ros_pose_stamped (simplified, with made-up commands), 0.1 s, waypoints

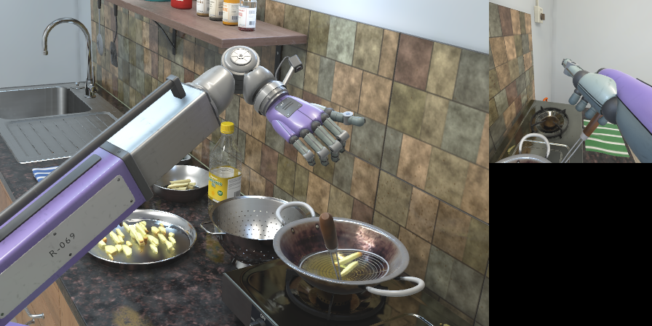R 537 417 435, 62 13 -77, 51 -81 28, 0, tips 64 96 80, 22 66 104, 5 67 109, -12 62 104, -29 57 91. Camera 612 -576 799, -21 91 -37, 97 25 6
pose: {position: {x: 0.5372, y: 0.4165, z: 0.4347}, orientation: {x: 0.891, y: 0.303, z: 0.336, w: 0.043}}
gripper: {position: 0.0000}
thumb: {thumb_x: 0.0642, thumb_y: 0.0957, thumb_z: 0.0798}
index: {index_x: 0.0225, index_y: 0.0655, index_z: 0.1039}
middle: {middle_x: 0.0046, middle_y: 0.0670, middle_z: 0.1088}
ring: {ring_x: -0.0125, ring_y: 0.0623, ring_z: 0.1038}
little: {little_x: -0.0294, little_y: 0.0572, little_z: 0.0910}

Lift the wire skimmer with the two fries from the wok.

pose: {position: {x: 0.5591, y: 0.4189, z: 0.4299}, orientation: {x: 0.876, y: 0.387, z: 0.267, w: 0.103}}
thumb: {thumb_x: 0.0647, thumb_y: 0.0953, thumb_z: 0.0800}
index: {index_x: 0.0225, index_y: 0.0647, index_z: 0.1031}
middle: {middle_x: 0.0046, middle_y: 0.0671, middle_z: 0.1088}
ring: {ring_x: -0.0125, ring_y: 0.0622, ring_z: 0.1039}
little: {little_x: -0.0300, little_y: 0.0578, little_z: 0.0915}
